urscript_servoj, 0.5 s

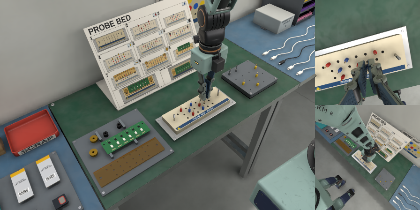R joints -5 40 -10 115 14 26 -18, 466 -24 75, 0 0 -100, 6 -100 0, 6. Torso joints 426. Base. Camera -8 411 690, 61 -32 -72, -51 -86 -5
servoj([-0.0908, 0.7000, -0.1713, 2.0037, 0.2437, 0.4594, -0.3186])
rq_move(243)
set_torso([0.426])
set_base([0.000, 0.000, 0.0000])

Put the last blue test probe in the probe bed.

servoj([-0.0792, 0.7479, -0.1558, 1.9908, 0.2519, 0.4238, -0.3246])
rq_move(255)
